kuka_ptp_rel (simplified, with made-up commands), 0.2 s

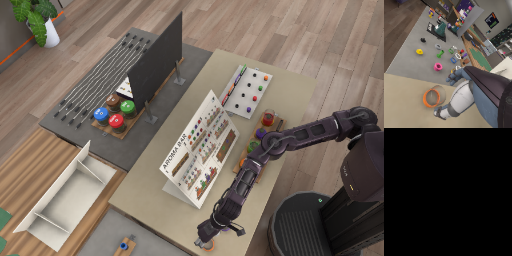R joints 87 -4 -103 50 75 -47 36, 630 132 86, -1 0 -100, 88 47 -1, 60, tips 12 3 104, 20 76 105, 5 76 105, -9 34 55, -18 33 50. Torso joints 666. Base. Camera 619 363 1201, 3 -55 -83, -100 6 -8

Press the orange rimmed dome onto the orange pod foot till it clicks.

PTP_REL {A1 -3.26, A2 -1.56, A3 4.12, A4 -3.67, A5 -3.37, A6 -0.77, A7 -2.54}
GRIP(60.0)
